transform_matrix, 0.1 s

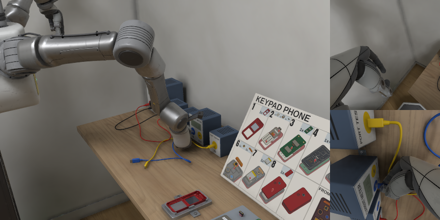R 633 -288 44, 59 78 -20, -9 -18 -98, 0, tips 18 47 132, 17 64 137, 7 49 68, -11 47 60. L 285 129 432, 5 -7 -100, -35 -93 4, 10, tips 17 -32 122, 18 -69 123, 7 -47 80, -11 -43 71. Base. Camera 6 -1395 670, 40 83 -38, 88 -46 -8
right matrix: 0.804 -0.095 0.586 0.633 -0.593 -0.183 0.784 -0.288 0.033 -0.979 -0.203 0.044; gripper: 0.000; thumb: 0.018 0.047 0.132; index: 0.017 0.064 0.137; middle: 0.007 0.049 0.068; ring: -0.011 0.047 0.060
left matrix: 0.934 -0.354 0.055 0.285 -0.350 -0.934 -0.066 0.129 0.074 0.042 -0.996 0.432; gripper: 0.010; thumb: 0.017 -0.032 0.122; index: 0.018 -0.069 0.123; middle: 0.007 -0.047 0.080; ring: -0.011 -0.043 0.071
base: 0.000 0.000 0.000

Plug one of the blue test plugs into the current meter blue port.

right matrix: 0.802 -0.092 0.590 0.642 -0.596 -0.181 0.782 -0.287 0.035 -0.979 -0.200 0.044; thumb: 0.024 0.087 0.108; index: 0.029 0.011 0.104; middle: 0.007 0.048 0.067
left matrix: 0.934 -0.354 0.052 0.287 -0.350 -0.934 -0.066 0.128 0.072 0.044 -0.996 0.432; thumb: 0.017 -0.032 0.123
